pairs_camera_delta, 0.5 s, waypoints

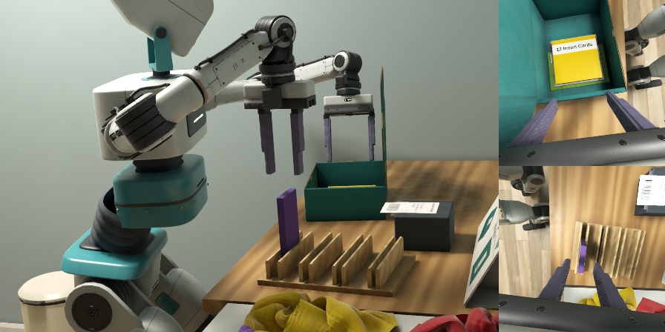R 68 3 1481, 8 97 22, 90 3 -43, 47. L 269 -22 2045, 1 99 -13, -98 4 20, 100. Base. Camera 552, -8 -97 -23

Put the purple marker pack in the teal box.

R: position x=+7 y=+64 z=+15 rotation rx=+0.0 ry=-0.5 rz=-0.1 grip=-17 | L: position x=+0 y=+9 z=+3 rotation rx=+0.8 ry=-0.2 rz=-0.1 | base forward=+0 left=+0 turn_left=+0.0
